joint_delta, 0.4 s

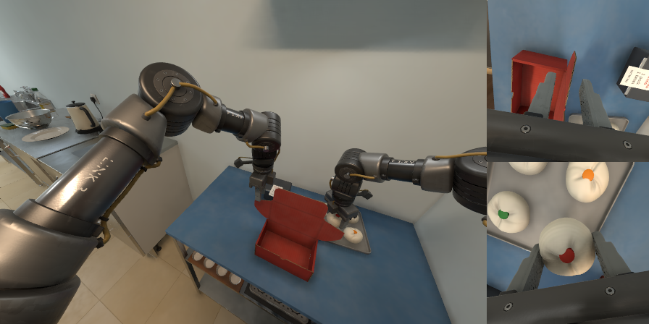R joints 98 25 -120 84 -70 1 33, 597 -285 104, 9 -17 -98, -90 -43 -1, 60. L joints 115 -5 -128 78 -54 33 -112, 572 25 214, 0 0 -100, 95 -30 0, 31. Torso joints 777. Base. Camera 137 16 670, 80 14 -58, 17 -99 0

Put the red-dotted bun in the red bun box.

R550648502763455420573499 L500502500502500499500500 B500500500
